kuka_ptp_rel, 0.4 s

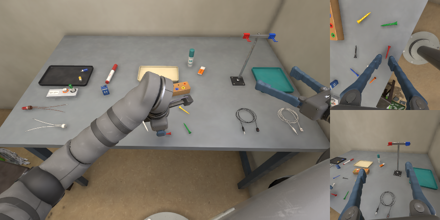R joints 129 41 121 137 61 139 122, 333 -525 219, 98 -3 -21, -2 -100 6, 124. L joints 46 -5 -67 98 164 137 -77, 411 -156 50, 17 -12 -98, -95 25 -19, 20. Camera 107 -38 588, 55 -25 -80, -41 -91 0

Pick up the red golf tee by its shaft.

L: PTP_REL {A1 -0.13, A2 -5.65, A3 2.36, A4 -10.25, A5 -3.69, A6 6.43, A7 -11.21}
